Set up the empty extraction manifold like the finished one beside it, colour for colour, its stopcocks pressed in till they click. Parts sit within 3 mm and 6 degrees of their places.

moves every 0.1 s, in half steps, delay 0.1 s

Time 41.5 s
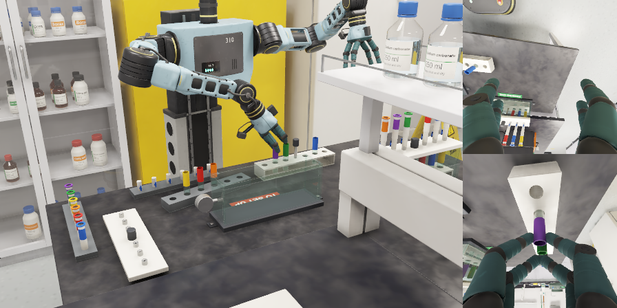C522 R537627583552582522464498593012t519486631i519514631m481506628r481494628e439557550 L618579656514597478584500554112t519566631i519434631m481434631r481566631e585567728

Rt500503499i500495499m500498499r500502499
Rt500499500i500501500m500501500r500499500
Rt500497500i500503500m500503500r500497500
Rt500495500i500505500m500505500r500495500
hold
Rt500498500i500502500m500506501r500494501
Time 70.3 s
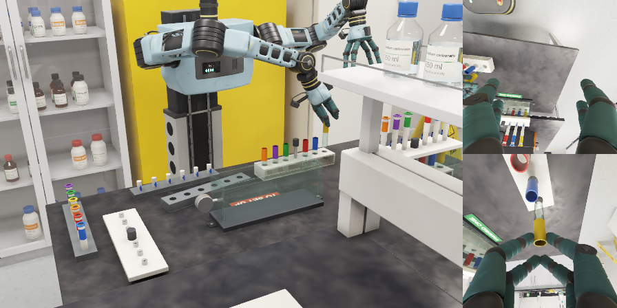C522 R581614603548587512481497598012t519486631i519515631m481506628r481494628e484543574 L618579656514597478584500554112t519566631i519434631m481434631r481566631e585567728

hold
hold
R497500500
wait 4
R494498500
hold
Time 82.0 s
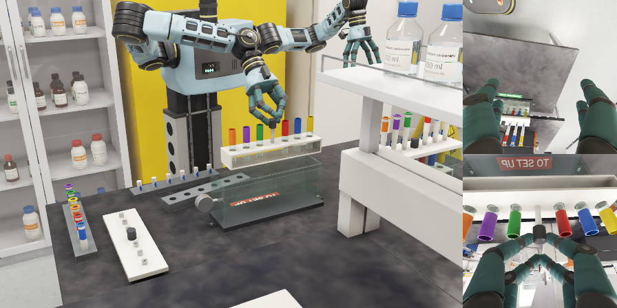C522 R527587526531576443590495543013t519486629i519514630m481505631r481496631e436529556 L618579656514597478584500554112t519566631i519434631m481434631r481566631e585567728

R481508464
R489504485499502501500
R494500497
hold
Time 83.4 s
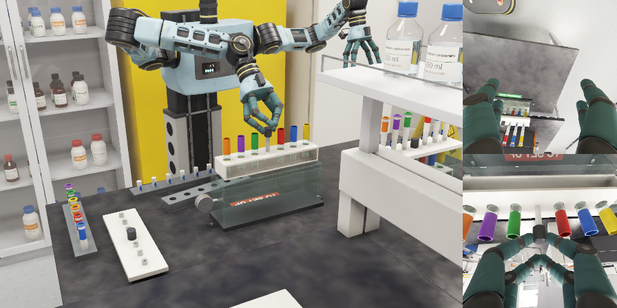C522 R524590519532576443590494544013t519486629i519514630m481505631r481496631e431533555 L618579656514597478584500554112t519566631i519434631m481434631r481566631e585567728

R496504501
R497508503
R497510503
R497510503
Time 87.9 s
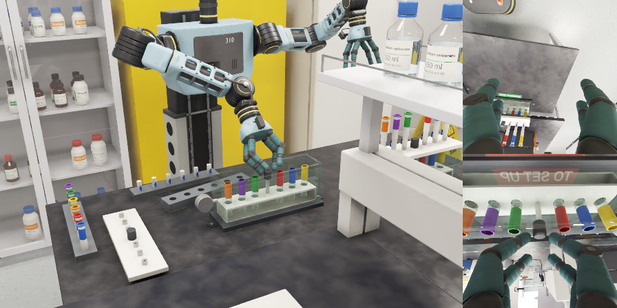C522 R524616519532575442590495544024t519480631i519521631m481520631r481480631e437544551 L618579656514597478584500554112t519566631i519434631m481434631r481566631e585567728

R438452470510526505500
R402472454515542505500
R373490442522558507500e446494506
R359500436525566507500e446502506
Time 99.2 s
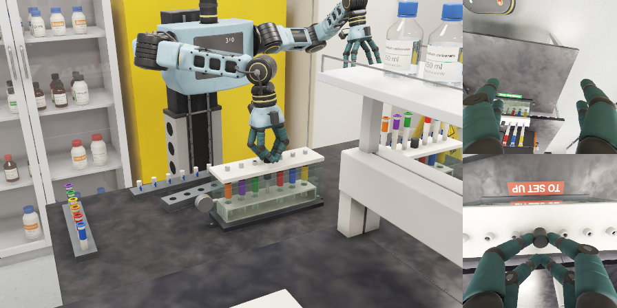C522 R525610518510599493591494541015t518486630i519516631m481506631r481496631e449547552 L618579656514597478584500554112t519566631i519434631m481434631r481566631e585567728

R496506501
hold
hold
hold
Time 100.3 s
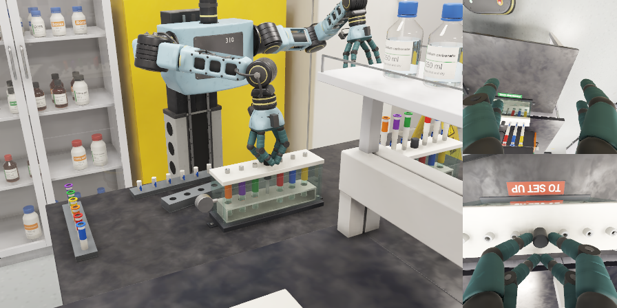C522 R525612518510599493591494541020t518483630i519519631m481508631r481493632e449548552 L618579656514597478584500554112t519566631i519434631m481434631r481566631e585567728

R496498501t500493501i500506500r500485500
Rt500500501i500499501
Ri500497500
Rt500502500
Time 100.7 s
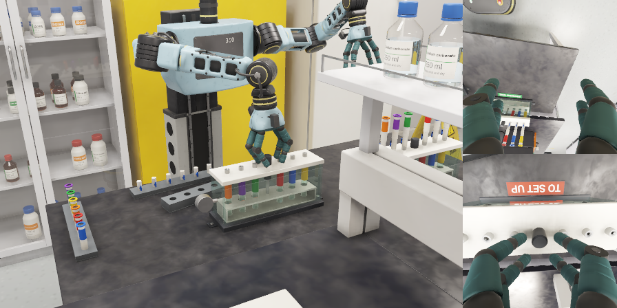C522 R525611518509599493591494541037t518474631i519527631m481523631r481477632e449548552 L618580656514597478584500554112t519566631i519434631m481434631r481566631e585567728

hold
hold
R499484501
R499468501
R497452500
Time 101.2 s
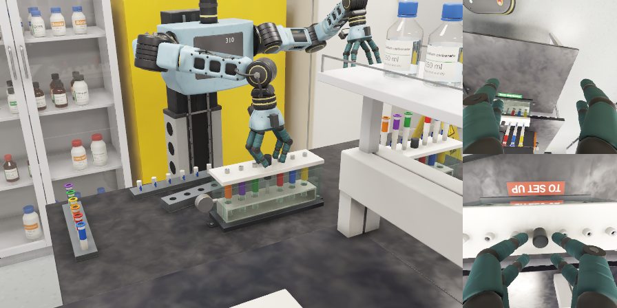C522 R525611518509599493591494541033t518476631i519525631m481524631r481476632e449548552 L618579656514597478584500554112t519566631i519434631m481434631r481566631e585567728

R496444501
R496444501e503474506
R497450503
R499466501
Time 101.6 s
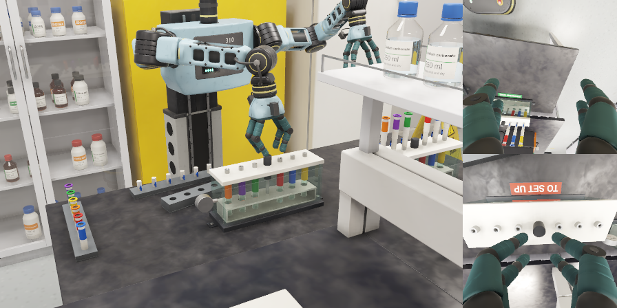C522 R525603518510599493591494541033t518476631i519525631m481524631r481476632e449545552 L618579656514597478584500554112t519566631i519434631m481434631r481566631e585567728

hold
hold
hold
hold
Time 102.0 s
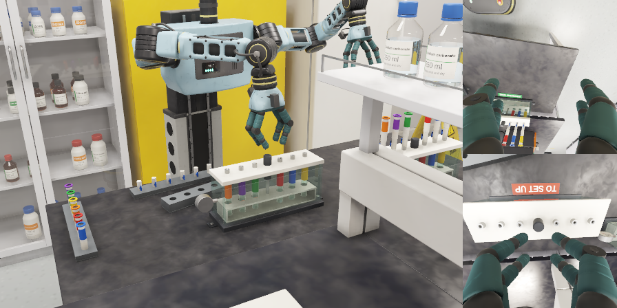C522 R525599518509599493591494541033t518476631i519525631m481524631r481476632e449543553 L618579656514597478584500554112t519566631i519434631m481434631r481566631e585567728

B501501496
B505505484
B510509468
B515513453
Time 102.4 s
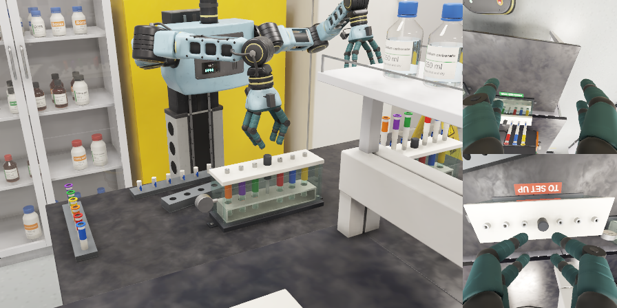C522 R521599516509599493592494538033t518476631i519525631m481524631r481476632e448543553 L619579651514596477586500552112t519566631i519434631m481434631r481566631e587567725

B518517442
B520519435
R497498503 B521519433
B520518436
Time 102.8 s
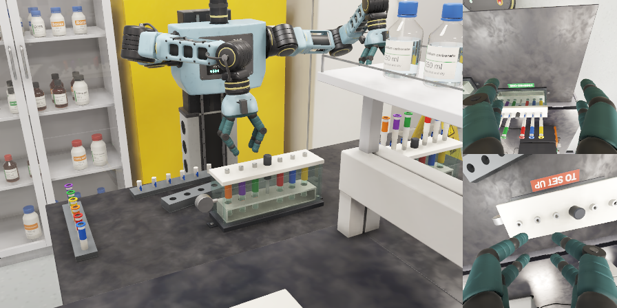C522 R505599507508599491598494521033t518476631i519525631m481524631r481476632e440543556 L625580622509597476594500535112t519566631i519434631m481434631r481566631e605567703

B518516443
B514513454
B510509469
B504504486
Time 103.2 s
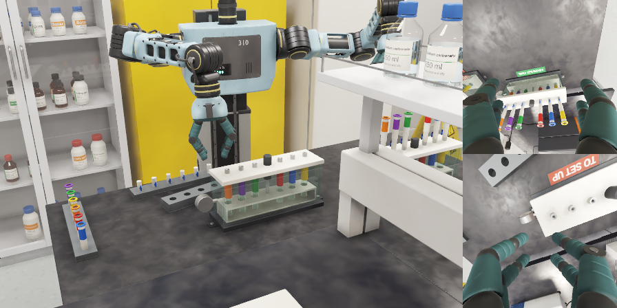C522 R488599501506599490600494505033t518476631i519525631m481524631r481476632e431543561 L626580595505597475598500520112t519566631i519434631m481434631r481566631e620567676

hold
hold
R497498503499500501500
hold
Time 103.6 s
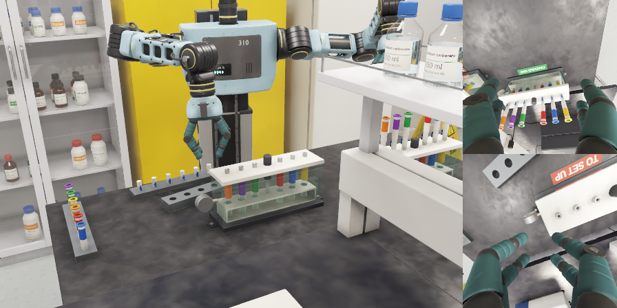C522 R486599501506599490600494504033t518476631i519525631m481524631r481476632e430543562 L625579594505597474598500519112t519566631i519434631m481434631r481566631e622567673

hold
R499500501
hold
hold
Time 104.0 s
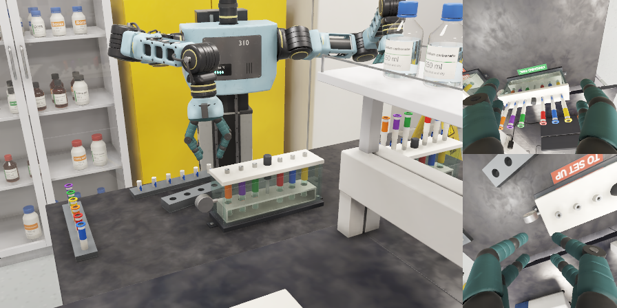C522 R487599501505599490600495504033t518476631i519525631m481524631r481476632e430543562 L625580593505597475598500519112t519566631i519434631m481434631r481566631e622567672

hold
hold
R495506515500508500500t500503500i500497500m500495499r500505499
R493512531499520499500t500505500i500496500m500494499
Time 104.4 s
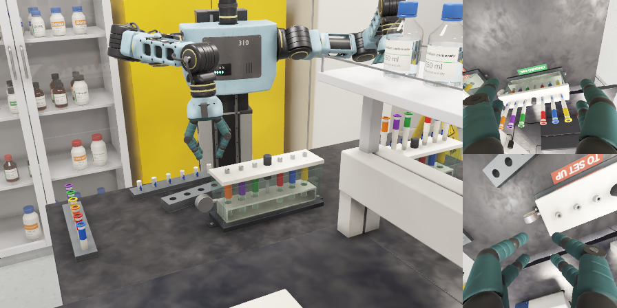C522 R487599501506599489600495504033t518476631i519525631m481524631r481476632e430543562 L625579594505597474598500519112t519566631i519434631m481434631r481566631e622567672

R487520555497538500500i500496500m500495500r500505500
R485528573497552500500t500504500i500496500m500497500r500503500
R483534585496564501500t500503499i500495499m500495499r500506499
R483534591496572501500t500512496i500482494m500482493r500518493e459484518
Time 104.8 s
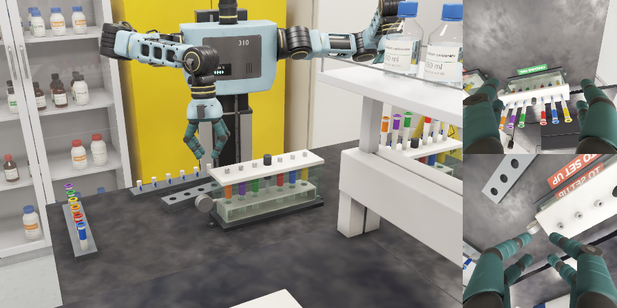C522 R485603509503599487598495482023t518481631i519520631m481519631r481481631e424542563 L625579594505597474598500519112t519566631i519434631m481434631r481566631e622567672

R482536594497576503500t500500501i500499500m500500501r500499500e468484515
R482536594497578503500t500498501m500504501r500496501e477486513
R482536594499578501500t500494502i500507503e484490509
R484534593497578503500
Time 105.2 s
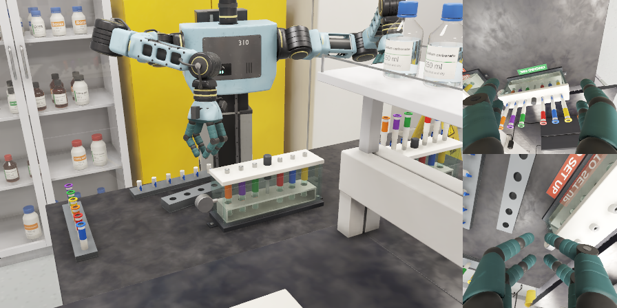C522 R482609524495599484582495443016t518483631i519516630m481515630r481485630e418540566 L625579594505597474598500519112t519566631i519434631m481434631r481566631e622567672

R485534591498578504500
R487532590498578504500
R488532589498578504500
R490532590498578504500e513498496
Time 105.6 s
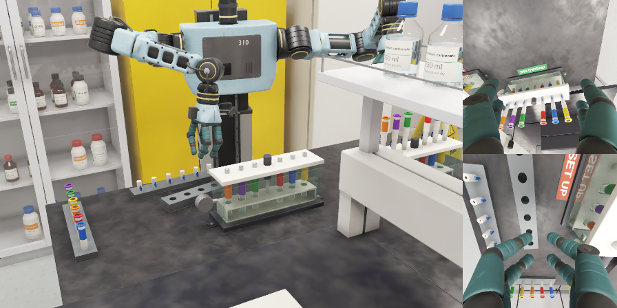C522 R480614539487598486551495414020t518482631i519518631m481518631r481482631e417539567 L625579594505597474598500519112t519566631i519434631m481434631r481566631e622567672

R491532592501578504500e514498495
R491534592501578504500e519500494
R492534593501578504500
R494534595501578504500
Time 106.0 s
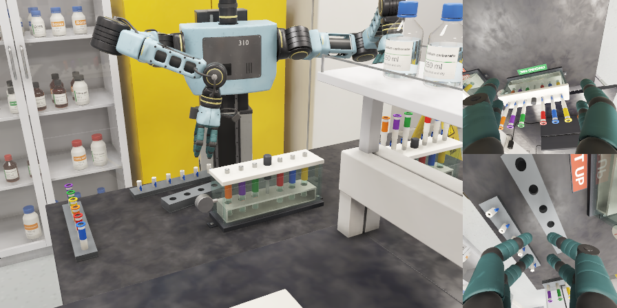C522 R479620554480598493509495401020t518482631i519518631m481518631r481482631e419538566 L625579594505597474598500519112t519566631i519434631m481434631r481566631e622567672

R495536596503578506500
R495538596503578506500
R495538596504576504500
R495538590503568503500e515514492
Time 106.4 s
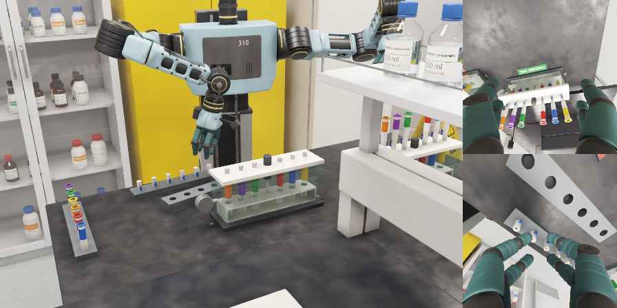C522 R478626570476597504466495406020t518482631i519518631m481518631r481482631e421540565 L625579594505597474598500519112t519566631i519434631m481434631r481566631e622567672

R498538572503554503500e513516491
R499534550501538501500
R499524528501522501500
hold
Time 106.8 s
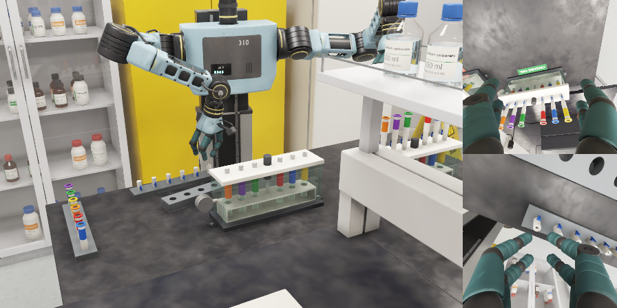C522 R478632581477597512440495420020t518482631i519518631m481518631r481482631e424543563 L625579594505597474598500519112t519566631i519434631m481434631r481566631e622567672

hold
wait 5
R500500500
hold
hold
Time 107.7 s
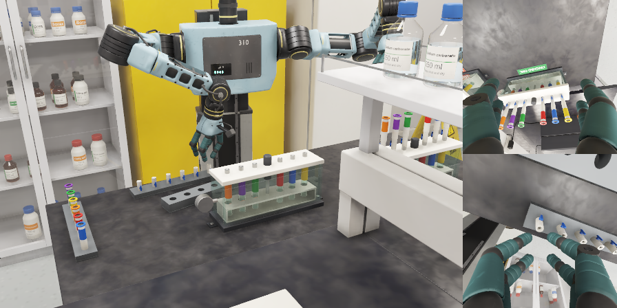C522 R478633582477596513438495421020t518482631i519518631m481518631r481482631e424544563 L625579594505597474598500519112t519566631i519434631m481434631r481566631e622567672

hold
R496516501
R496530501500502497500
R496540501
R496540501
